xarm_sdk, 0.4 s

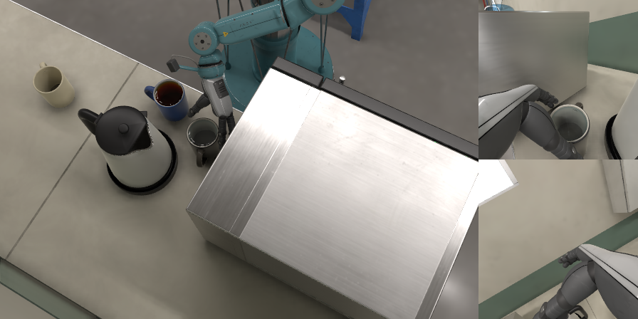R 505 -187 585, 45 81 -39, 85 -52 -11, 96, tips 15 -12 123, 21 106 124, 4 106 125. L 533 99 95, 51 -15 -85, -29 -96 0, 96, tips 15 12 123, 21 -106 124, 5 -107 125. Camera 904 479 1312, -26 -21 -94, -48 87 -6
right.set_servo_cartesian([505.2, -186.9, 584.5, -164.5, -66.4, 44.3])
right.set_gripper_position(850)
right.move_thumb(15.0, -12.0, 123.1)
right.move_index(21.2, 105.6, 124.3)
right.move_middle(4.0, 106.3, 125.3)
left.set_servo_cartesian([532.9, 98.6, 94.9, 179.9, -32.0, -16.9])
left.set_gripper_position(850)
left.move_thumb(15.0, 12.5, 122.9)
left.move_index(21.4, -105.8, 124.2)
left.move_middle(4.6, -106.6, 125.5)

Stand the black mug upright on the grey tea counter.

right.set_servo_cartesian([505.0, -186.9, 584.5, -164.6, -66.3, 44.3])
left.set_servo_cartesian([528.4, 89.9, 173.7, 180.0, -31.9, -16.9])
left.move_thumb(15.1, 12.9, 123.1)
left.move_index(21.4, -106.0, 124.5)
left.move_middle(4.6, -106.8, 125.5)
